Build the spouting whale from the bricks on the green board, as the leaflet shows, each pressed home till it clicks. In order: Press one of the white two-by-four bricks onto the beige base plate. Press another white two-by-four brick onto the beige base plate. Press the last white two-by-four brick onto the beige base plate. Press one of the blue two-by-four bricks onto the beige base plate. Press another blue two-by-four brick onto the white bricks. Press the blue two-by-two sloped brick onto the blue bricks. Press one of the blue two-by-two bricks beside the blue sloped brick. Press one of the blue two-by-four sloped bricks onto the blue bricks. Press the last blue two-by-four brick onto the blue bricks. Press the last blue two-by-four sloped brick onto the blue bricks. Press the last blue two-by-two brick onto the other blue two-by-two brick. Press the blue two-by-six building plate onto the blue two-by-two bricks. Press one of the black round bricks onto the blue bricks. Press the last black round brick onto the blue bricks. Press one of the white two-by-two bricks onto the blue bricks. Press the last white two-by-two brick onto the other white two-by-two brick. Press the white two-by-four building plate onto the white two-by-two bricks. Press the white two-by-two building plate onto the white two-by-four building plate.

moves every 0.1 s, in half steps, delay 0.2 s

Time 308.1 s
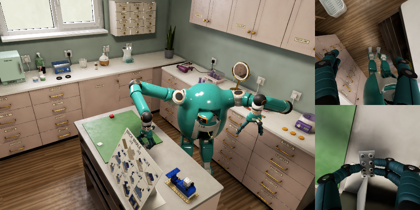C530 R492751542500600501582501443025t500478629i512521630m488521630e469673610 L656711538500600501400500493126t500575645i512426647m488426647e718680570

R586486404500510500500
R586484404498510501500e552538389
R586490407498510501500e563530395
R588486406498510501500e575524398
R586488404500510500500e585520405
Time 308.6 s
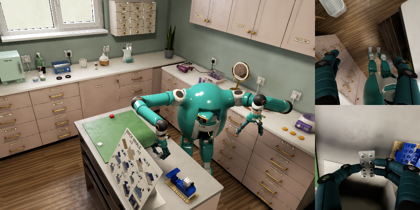C530 R515747515500600501576500435025t500478629i512521630m488521630e476690579 L656711538500600501400500493126t500575645i512426647m488426647e718680570

R586492404500510500500e596514409
R586494404498510501500e607506418
R585498405498510501500
R574500417497508500500
R560508432497506500500
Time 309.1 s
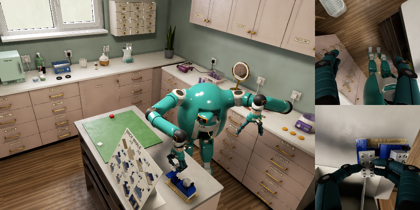C530 R541744487500600502569501427025t500478629i512521630m488521630e501695553 L657711538500600501400500493126t500575645i512426647m488426647e718680570

R542510451497506500500
R526512469
R512516484
R503516492
R500512497
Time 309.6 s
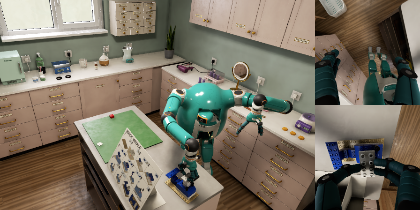C530 R553745473500600501565501424025t500478629i512521630m488521630e526695542 L657711538500600501400500493126t500575645i512426647m488426647e718680570

R500508500
hold
hold
hold
hold
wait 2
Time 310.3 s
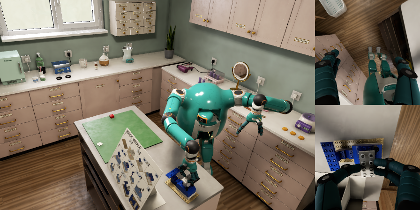C530 R554748473500600501565500424025t500478629i512521630m488521630e527696542 L657711538500600501400500493126t500575645i512426647m488426647e718680570

hold
R500504500496500498500
R501506502495500497500
R500506503
R501506502499500498500
R500508500
R500510500
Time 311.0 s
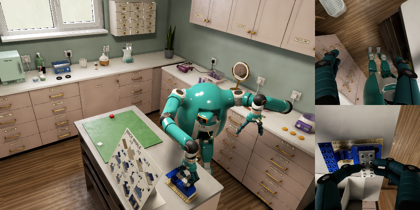C530 R554749473501600498565497424025t500478629i512521630m488521630e524697542 L656711538500600501400500493126t500575645i512426647m488426647e718680570

R500514500
R498520501
R498526501503500500500
R500526503504500502500t500510496i500492497m500491496
R500526503t500511495i500491496
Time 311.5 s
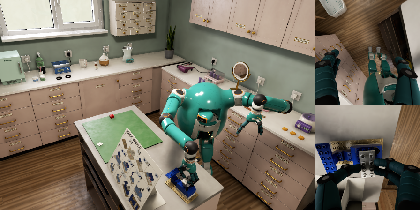C530 R554751473502600497565496424025t500478628i512521630m488521630e523698543 L657711539500600501400500493126t500575645i512426647m488426647e718680571

Rt500512494i500490496m500490496
Rt500513494
Ri500489497m500489497
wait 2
R498514501501500502500t500507498i500494499m500494499
R500504500500500500500t500500499i500499500m500499500
R500500500t500498500i500501500m500501500
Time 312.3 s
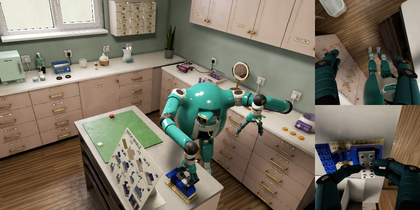C530 R554751473502600498565497424026t500478628i512521629m488521629e524699542 L657711539500600501400500493126t500575645i512426647m488426647e718680570

R500496500t500497500i500503500m500503500
R500494500t500496501i500505500m500505500
R500490500t500492501i500508501m500508501
R500476500t500493501i500507501m500507501
R495460504t500494501
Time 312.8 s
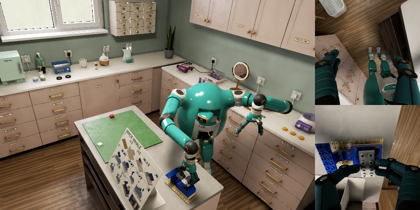C530 R554750473502600498565497424032t500475628i512524629m488524629e523699543 L657711538500600500400500493126t500575645i512426647m488426647e718680570

R474454528500498500500t500497501i500503501m500503501e453474517
R451460556i500502501m500502501
R428478581501496502500
R415496595503494500500
R411504599503494500500
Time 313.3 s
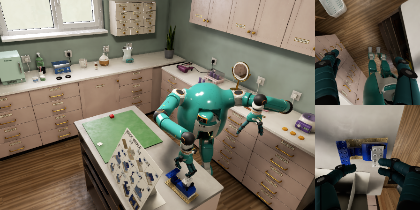C530 R547740481502600497566496425046t500468629i512530630m488530630e514694546 L657711538500600501400500493126t500575645i512426647m488426647e718680571

R411508599503496500500
R412512600503496500500e404482597
R411514601503494500500
R412514600
R412516600504496499500
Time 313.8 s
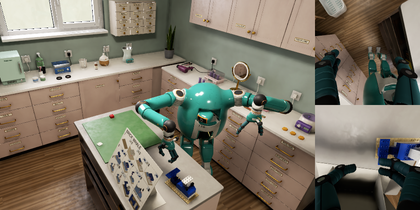C530 R523741507501600497569497428046t500468630i512531631m488531631e484692568 L657711538500600501400500493126t500575645i512426647m488426647e718680571

R412514597504494499500
R412514597503494500500
R415514597500496500500
R412516597502496499500
R408516593503494500500
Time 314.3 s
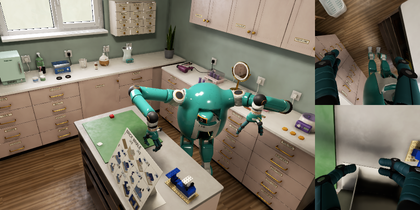C530 R500745534501600498573498432046t500468630i512531631m488531631e469680600 L656711538500600501400500493126t500575645i512426647m488426647e718680571

R402514585e521442588
R393514575500496500500
R385514563500494500500
R379514549501494502500
R375516536501496502500
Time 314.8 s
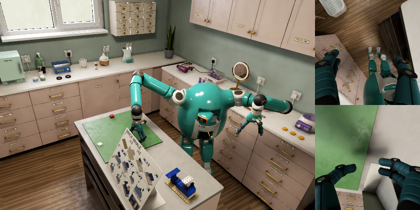C530 R473749557501600499576498435046t500468630i512531631m488531631e473662626 L657711538500600501400500493126t500575645i512426647m488426647e718680570

R372516523501496502500
R370514515501494502500
R370514512501494502500
R370516512501494502500
R377518511
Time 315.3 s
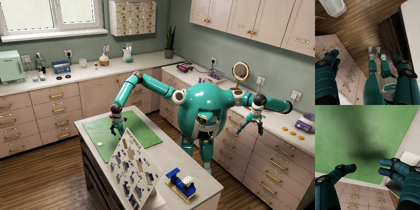C530 R439753566501600500579499438046t500468630i512531631m488531631e472663626 L657711538500600501400500493126t500575645i512426647m488426647e718680570

R383522511
R410530509
R443538504
R470536502500500503500
R489530502
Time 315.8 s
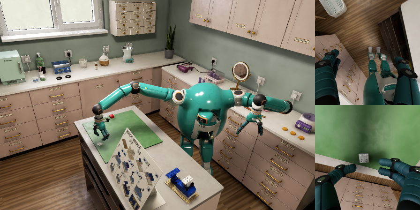C530 R410759569501600500580499440046t500468630i512531631m488531631e467677612 L656711538500600501400500493126t500575645i512426647m488426647e718680570

R496516501
hold
hold
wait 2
R505518496
R505534493
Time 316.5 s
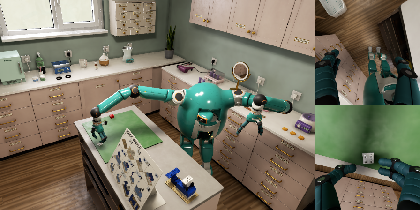C530 R407764569500600500580500440046t500468630i512531631m488531631e467682608 L657711538500600501400500493126t500575645i512426647m488426647e718680570

R505540496
R500538500
R500532500
R500522500
R500512500
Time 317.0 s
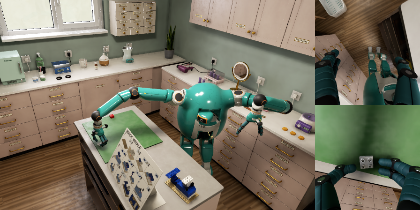C530 R408772568500600500580500440046t500468630i512531631m488531631e466686606 L656711538500600501400500493126t500575645i512426647m488426647e718680570

hold
hold
hold
R500504500t500507500i500492500m500492500
Rt500511500i500488500m500488500
Rt500513500
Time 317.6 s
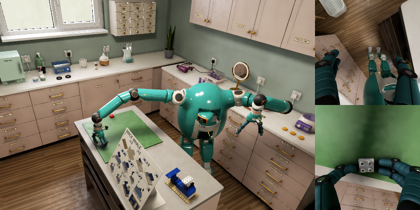C530 R408775568500600500580500440046t500468629i512531630m488531630e466688605 L657711538500600501400500493126t500575645i512426647m488426647e718680570

Rt500502499i500499500m500499500
R500504500t500505497i500497498m500497498
Rt500510494i500492496m500492496
Rt500512494i500491496m500491496
Rt500513495i500489496m500489496
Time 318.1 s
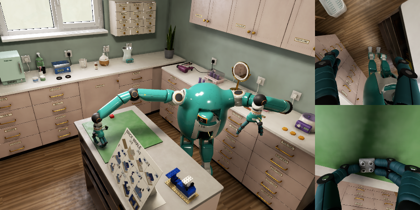C530 R408775568500600500580500440029t500477629i512522630m488522630e466688605 L657711538500600501400500493126t500575645i512426647m488426647e718680570

hold
Rt500513494
Ri500489496m500489496
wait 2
R503482500
R509458498
R537440497
R573438492
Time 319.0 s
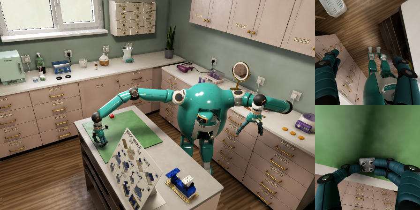C530 R408772568500600500580500440025t500478629i512521630m488521630e466687605 L656711538500600501400500493126t500575645i512426647m488426647e718680570

R604452489500502500500t500512494i500491496m500491496
R626470486
R634480487500504497500t500511494e516456555
R634482487500506497500i500492497m500492497
R634484484
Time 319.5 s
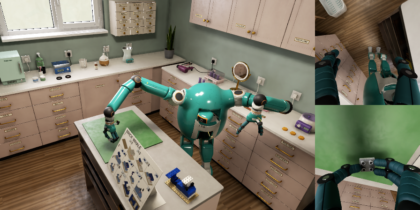C530 R432760565499600500579501439025t500478629i512521630m488521630e470669620 L657711538500600501400500493126t500575645i512426647m488426647e718680570

R635484481502504499500t500510494
R631482471502506499500
R625482458500506497500t500510495
R619482442500506497500
R614482430
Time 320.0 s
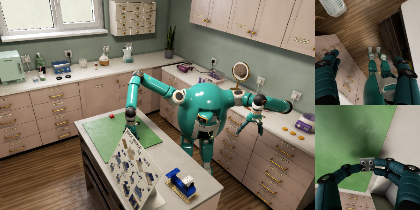C530 R468755559499600500576501435025t500478629i512521630m488521630e473663626 L657711538500600501400500493126t500575645i512426647m488426647e718680570

R604482418502504499500
R595480408502506499500
R591482403500506500500
R591482400499504498500e513564383
R588482400499504498500e531554380
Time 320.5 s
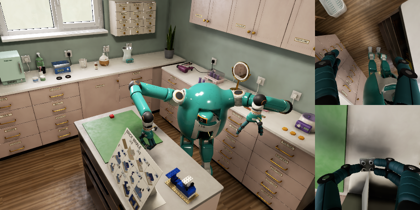C530 R496750537500600500573501432025t500479629i512521630m488521630e469674608 L657711538500600501400500493126t500575645i512426647m488426647e718680570

R588480400498506501500e545550381
R589482401
R589482401498504501500
R589488401500504500500
R591488400499506498500
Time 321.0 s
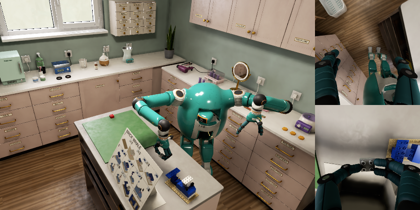C530 R520744510500600500570500429025t500478629i512521630m488521630e478690576 L656711538500600500400500493126t500575645i512426647m488426647e718680571

R589490399497506500500
R586496401
R580502409498502501500
R569504421498504501500
R551508443
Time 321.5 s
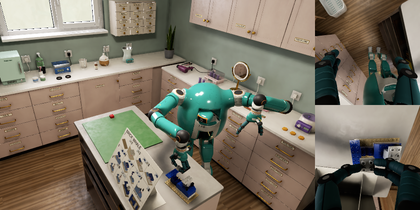C530 R544742483500600501567501425025t500479629i512521630m488521630e506694550 L657711538500600501400500493126t500575645i512426647m488426647e718680571

R533512461
R513516478
R505516490497500500500
R502514496
R499510498
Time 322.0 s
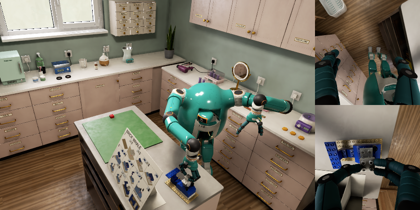C530 R554745472499600501565501424025t500479629i512521630m488521630e528694541 L657711538500600501400500493126t500575645i512426647m488426647e718680571

hold
hold
R500500500
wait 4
R498504504499502498500
R497506508496502495500e468500506
